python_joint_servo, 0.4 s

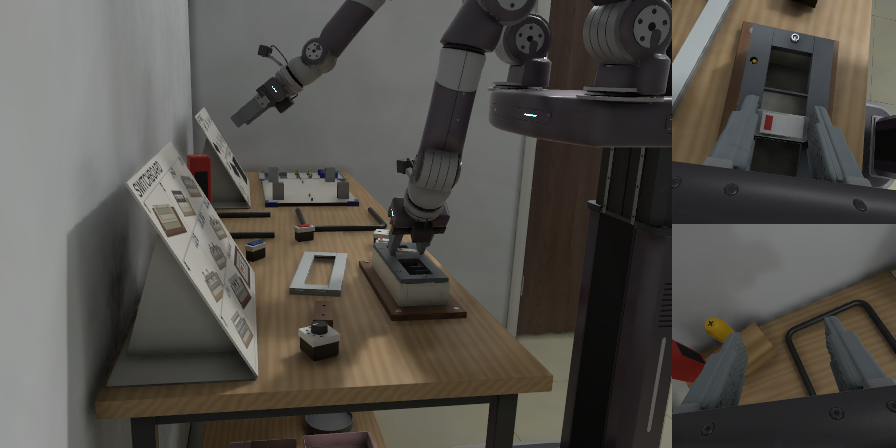R joints 8 30 46 65 25 -12 161, 667 -294 287, 75 -20 -63, -26 -97 -1, 68. L joints 2 34 78 58 77 42 15, 366 56 82, 0 -65 -76, -100 -1 0, 44. Torso joints 828. Base. Camera 663 1102 398, -15 -96 -25, -99 15 2
right.servo_j([0.138, 0.521, 0.799, 1.128, 0.433, -0.216, 2.804])
right.gripper.move(0.068)
left.servo_j([0.039, 0.585, 1.364, 1.017, 1.341, 0.729, 0.263])
left.gripper.move(0.044)
torso.move(0.828)
base.move(0.000, 0.000, 0.000)

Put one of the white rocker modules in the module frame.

right.servo_j([0.138, 0.522, 0.800, 1.128, 0.432, -0.217, 2.805])
left.servo_j([0.038, 0.582, 1.367, 1.019, 1.344, 0.726, 0.261])
left.gripper.move(0.058)
